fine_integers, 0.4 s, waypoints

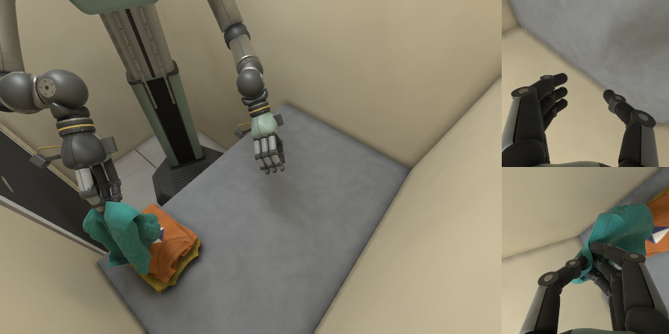R 681 -150 344, 74 -7 -67, -67 5 -74, 0, tips 0 -5 144, 23 15 144, 0 12 151, -23 1 144. L 645 273 219, 71 6 -70, -56 66 -51, 56, tips 0 38 145, 23 -36 147, 0 -36 146, -23 -36 146. Base. Camera 996 56 785, -53 20 -82, 38 93 -2
68134,-15019,34405,-16708,18135,-8087,0,0,-531,14428,2303,1531,14411,0,1192,15086,-2303,86,14422,64504,27332,21946,-10068,21471,-3452,5578,0,3753,14507,2303,-3553,14670,0,-3595,14646,-2303,-3611,14611,0,0,0

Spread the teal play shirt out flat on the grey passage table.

68282,-15012,34330,-16708,18140,-8079,0,0,790,13743,2303,1522,14402,0,-751,14246,-2303,-28,14292,64657,27338,21887,-10073,21479,-3451,5585,0,3744,14515,2303,-3531,14670,0,-3592,14680,-2303,-3606,14607,-21,3,0
